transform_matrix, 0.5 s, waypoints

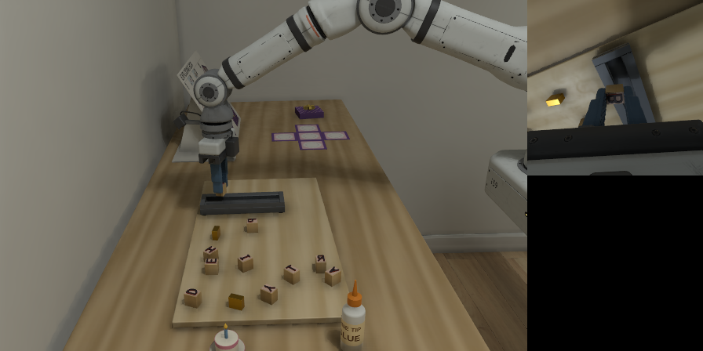R 755 -119 84, -1 0 -100, -27 -96 0, 23. Base. Camera 644 884 543, 1 -92 -40, -100 0 -2
matrix: 0.964 -0.267 -0.006 0.755 -0.267 -0.964 -0.003 -0.119 -0.005 0.004 -1.000 0.084; gripper: 0.023
base: 0.000 0.000 0.000

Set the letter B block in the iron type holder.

matrix: 1.000 0.021 -0.007 0.762 0.021 -1.000 -0.003 -0.132 -0.007 0.003 -1.000 0.075; gripper: 0.013
